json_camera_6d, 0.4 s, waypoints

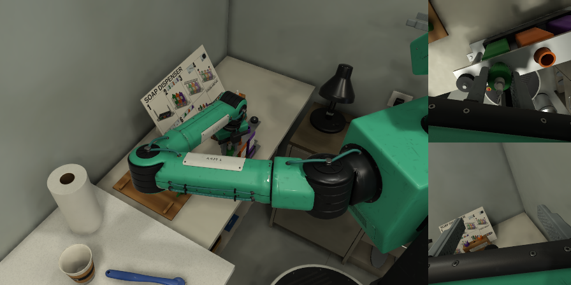R 657 -401 1200, -77 -43 48, 63 -39 67, 110. L 53 25 1291, -1 68 74, 88 -35 33, 33. Base. Camera 1136, 1 -68 -74
{"right": {"position": [0.657, -0.401, 1.200], "rotation": [0.095, -0.814, -0.573, 0.633, -0.395, 0.666], "gripper": 0.110}, "left": {"position": [0.053, 0.025, 1.291], "rotation": [-0.481, -0.650, 0.588, 0.876, -0.348, 0.333], "gripper": 0.033}, "base": [0.000, 0.000, 0.000]}

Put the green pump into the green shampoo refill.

{"right": {"position": [0.657, -0.401, 1.200], "rotation": [0.096, -0.813, -0.574, 0.633, -0.395, 0.666], "gripper": 0.110}, "left": {"position": [0.053, 0.030, 1.297], "rotation": [-0.481, -0.650, 0.588, 0.876, -0.347, 0.333], "gripper": 0.000}, "base": [0.000, 0.000, 0.000]}
